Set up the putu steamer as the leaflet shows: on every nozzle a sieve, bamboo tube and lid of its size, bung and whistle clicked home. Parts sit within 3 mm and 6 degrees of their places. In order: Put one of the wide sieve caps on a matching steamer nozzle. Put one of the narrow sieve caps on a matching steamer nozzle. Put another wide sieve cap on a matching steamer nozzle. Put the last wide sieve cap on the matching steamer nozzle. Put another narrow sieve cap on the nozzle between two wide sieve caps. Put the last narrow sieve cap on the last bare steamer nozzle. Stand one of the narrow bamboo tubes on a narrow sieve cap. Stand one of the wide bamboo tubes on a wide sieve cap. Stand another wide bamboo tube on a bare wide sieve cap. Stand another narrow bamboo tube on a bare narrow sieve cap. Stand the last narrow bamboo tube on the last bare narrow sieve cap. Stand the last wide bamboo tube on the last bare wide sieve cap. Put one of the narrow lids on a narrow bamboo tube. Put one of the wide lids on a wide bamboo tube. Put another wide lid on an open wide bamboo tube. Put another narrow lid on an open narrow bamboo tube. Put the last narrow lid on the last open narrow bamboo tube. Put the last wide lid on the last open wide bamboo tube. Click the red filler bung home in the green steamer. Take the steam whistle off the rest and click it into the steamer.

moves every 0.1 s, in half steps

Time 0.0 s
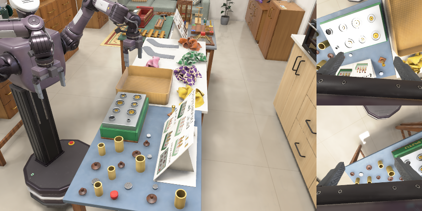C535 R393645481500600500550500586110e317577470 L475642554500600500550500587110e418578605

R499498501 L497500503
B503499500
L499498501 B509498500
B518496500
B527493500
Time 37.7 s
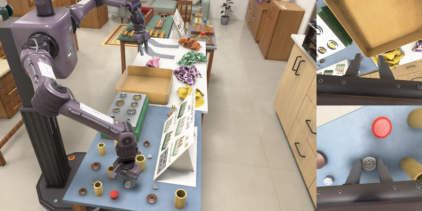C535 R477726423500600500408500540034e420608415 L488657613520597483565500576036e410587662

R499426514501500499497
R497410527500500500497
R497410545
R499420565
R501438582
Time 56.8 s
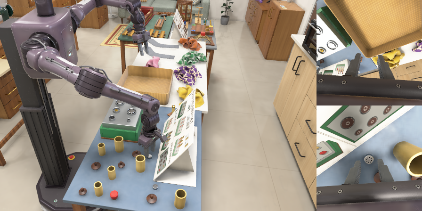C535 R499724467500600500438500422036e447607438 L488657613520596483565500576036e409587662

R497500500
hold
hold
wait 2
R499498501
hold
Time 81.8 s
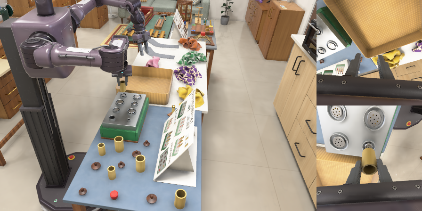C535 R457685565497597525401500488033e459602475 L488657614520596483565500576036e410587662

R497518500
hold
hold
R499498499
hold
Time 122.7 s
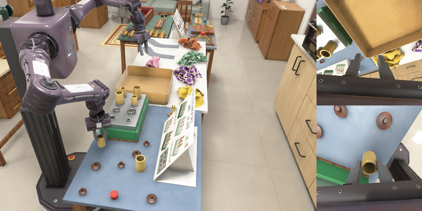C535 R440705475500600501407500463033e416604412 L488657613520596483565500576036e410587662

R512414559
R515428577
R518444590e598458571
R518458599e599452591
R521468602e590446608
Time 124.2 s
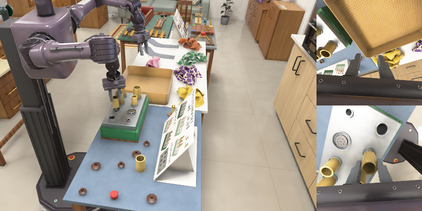C535 R451687528500600500407500463033e456586461 L488657613520596483565500576036e410587662

R497500497
R499510496
R499522496
R499524496
R497520497
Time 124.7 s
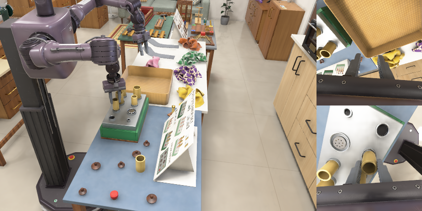C535 R452691527500600500407500463033e456588461 L488657614520596483565500576036e410587662

R499516499
R497514500
R496510498
R497506497
hold
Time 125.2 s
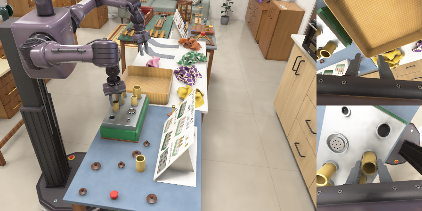C535 R451694528500600500407500463033e457591462 L488657614520596483565500576036e410587662

hold
R499500499
hold
hold
hold
R497500497500500500511
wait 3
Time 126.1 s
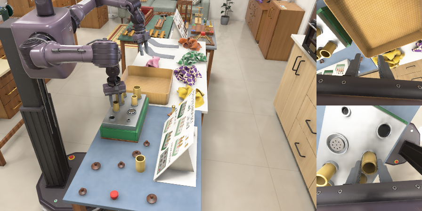C535 R451694528500600500407500463033e457591462 L488657614520596483565500576036e410587662

hold
R499498499
R499486499
R499468499
R504460486500500500515
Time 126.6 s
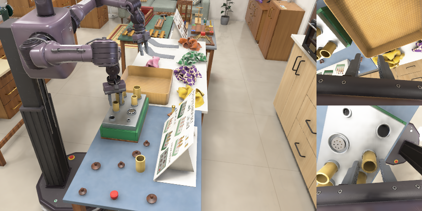C535 R452691527500600500407500463044e456589461 L488657614520596483565500576036e410587662

R512464465
R525480438
R535500416e469490429
R543514406e465496427
R544522405e465506433
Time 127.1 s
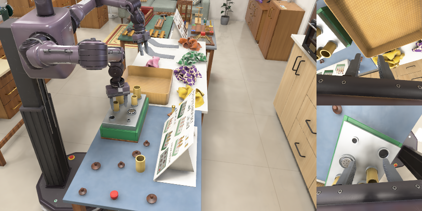C535 R460688510500600500407500463059e449585445 L488657613520596483565500576036e410587662

R543526403e463512437
R541528405e463512442
R543528406e465512451
R543528406e467524457
R543528406e465542454
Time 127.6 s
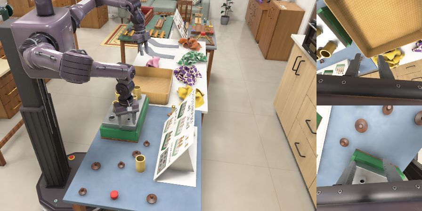C535 R472696484499600500407499463059e438590429 L488657614520596483565500576036e410587662

R541528405e466542458
R541528405
R541530408
R540528412
R535526421
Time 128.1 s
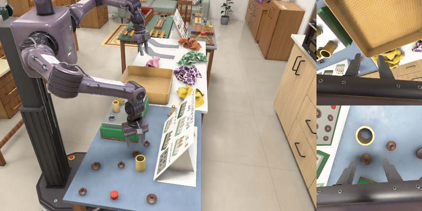C535 R484704459499600500407499463059e432597422 L488657613520597483565500576036e410586662

R526524439
R520520459500500497500
R510512478e500520500
R501504492e499516499
Re503504503
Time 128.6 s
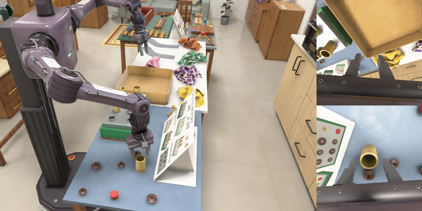C535 R489709448500600500407500463059e431601421 L488657613520596483565500576036e409587662

hold
hold
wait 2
R499500501
hold
hold
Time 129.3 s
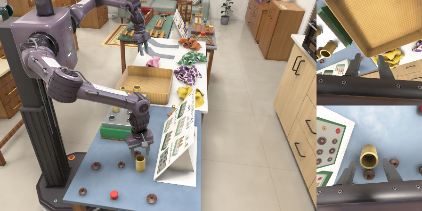C535 R489709449500600500407500463059e431600421 L488657613520596483565500576036e410587662

hold
R497514500
R499530499
R499530499
R497524500
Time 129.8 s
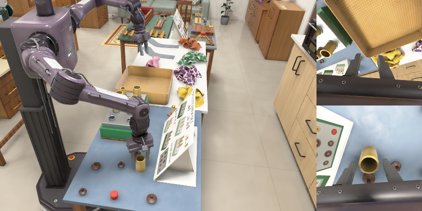C535 R489715448500600500407500463059e432603422 L488657613520596483565500576036e410587662

R499516501
R499508501
hold
hold
R499498499500500500483
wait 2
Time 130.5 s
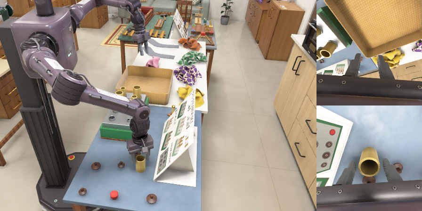C535 R489717449500600500407500463059e433604423 L488657613520596483565500576036e410587662

hold
hold
hold
R497496500500500500490
R496478501500500500490
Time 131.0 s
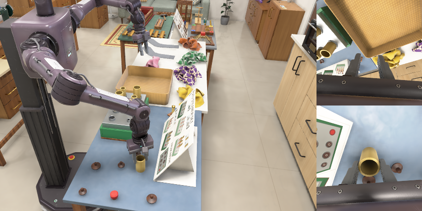C535 R489716449500600500407500463044e433604423 L488657613520596483565500576036e410587662

R497456505
R495434518
R491418532
R485420553
R483432571e513470512
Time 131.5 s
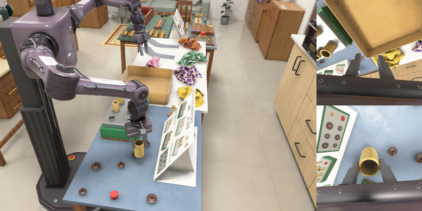C535 R487697458500600500407501463044e430597420 L488657613520596483565500576036e410587662

R481446584
R480456589
R479466594
R477472595
R476474596e545484551
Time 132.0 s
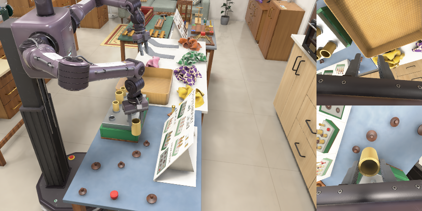C535 R481687483500600500407500463044e437593427 L488657613520597483565500576036e410587662

R477474598e545466557
R477474598500500500500e544470562
R477474598e542472569
R476478596e539470575
R479482594e535478573
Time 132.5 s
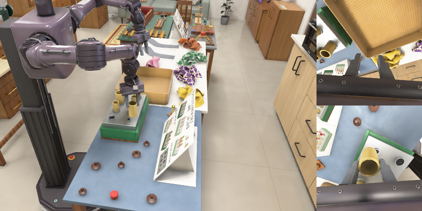C535 R476681510500600499407500463044e449584445 L488657614520596483565500576036e410587662

R479490585
R481500573
R487510546
R493516522
R495512507
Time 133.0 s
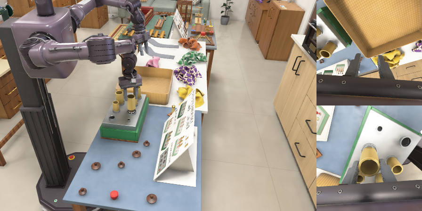C535 R473683525500600500407500463044e455585458 L488657614520596483565500576036e410587662

R497504500
hold
hold
hold
hold
hold
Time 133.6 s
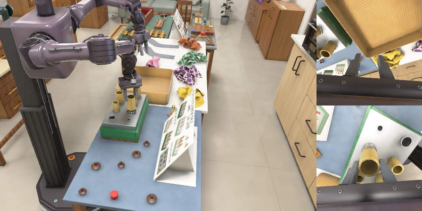C535 R473683525500600500407500463044e455586459 L488657614520596483565500576036e410587662

R499498496
hold
hold
hold
R497510497
R497522497
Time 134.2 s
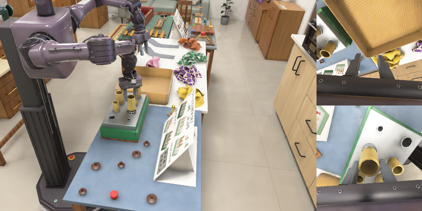C535 R473684525500600500407500463044e455586458 L488657614520596483565500576036e410587662

R497524497
R497520497
R499516499
R499514499
R496510498
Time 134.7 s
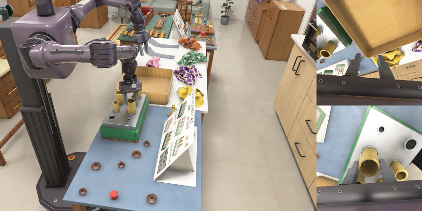C535 R473689525500600500407500463044e456589459 L488657614520596483565500576036e410587662

R496508498
hold
hold
R499500499500500500511
hold
hold
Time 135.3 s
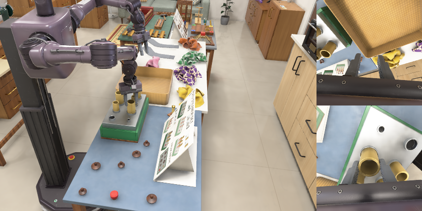C535 R473691525500600500407500463048e456590460 L488657614520596483565500576036e410587662

hold
R497494497
R497476497
R496456496500500500473e493472493
R492438488503494500500e486460481
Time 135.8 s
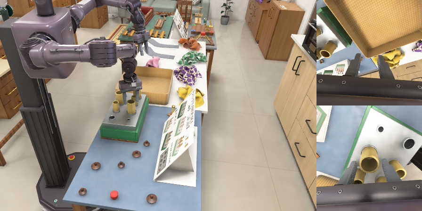C535 R473686524500600500407500463055e455587459 L488657614520596483565500576036e410587662

R489430475503488500500
R480444453504486502500
R472468434505486503500
R467496417505484503500
R463518407504484504500
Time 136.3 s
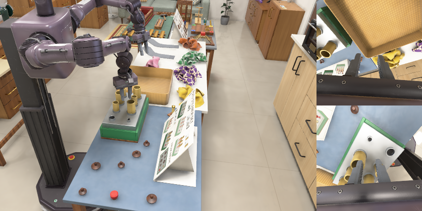C535 R467675510498600504413501451028e446582441 L488657614520596483565500576036e410587662

R462530408504484504500
R462536411504482502500e441522427
R462540411504482502500e436520434
R463540410504482504500
R463540410504482504500
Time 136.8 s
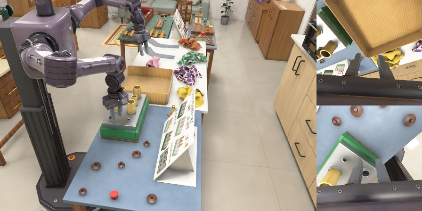C535 R457685486494600508422500438028e428588420 L488657614520596483565500576036e410587662

R462540411504482504500
R462540411504482504500
R463540410504482504500
R463538410503484503500
R462538411503484503500e426538477
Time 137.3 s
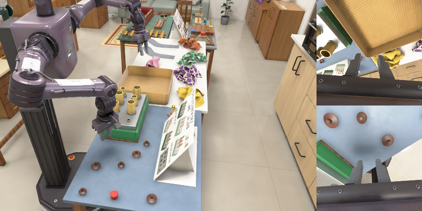C535 R447696461488599511433500425028e405598408 L488657613520596483565500576036e410587662

R463540410503482503500e434530483
R463540410504482504500
R464538411504482504500
R462540411501482504500
R462540411501482504500
